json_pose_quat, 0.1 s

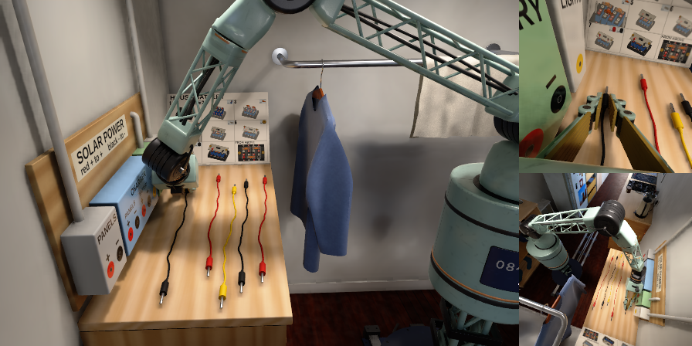R 20 -940 27, -73 -29 -62, -37 93 0, 14. Base. Camera 935 -405 541, -87 -26 -41, -28 96 -2
{"arm": {"position": [0.020, -0.940, 0.027], "rotation": [0.428, 0.168, -0.884, 0.082], "gripper": 0.014}, "base": [0.000, 0.000, 0.000]}

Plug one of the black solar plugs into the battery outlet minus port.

{"arm": {"position": [0.019, -0.939, 0.040], "rotation": [0.427, 0.170, -0.884, 0.084], "gripper": 0.000}}
